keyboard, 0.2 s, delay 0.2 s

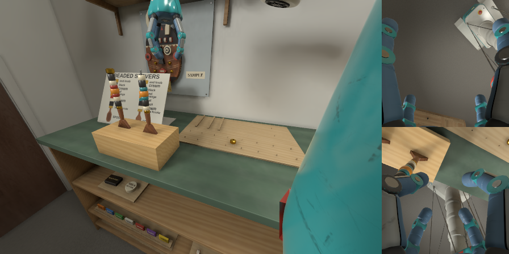R -62 -27 411, 1 100 0, 75 0 -66, 56, tips 0 -35 123, 35 0 123, 0 35 123, -34 0 123. L -390 -171 37, 0 100 0, 66 0 75, 126, tips 0 73 123, 73 0 123, 0 -73 123, -73 0 123. Base. Head -49 26. Camera 1103, 0 44 90, 100 0 0

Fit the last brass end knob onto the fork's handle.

R> d34 f30 w5 q2
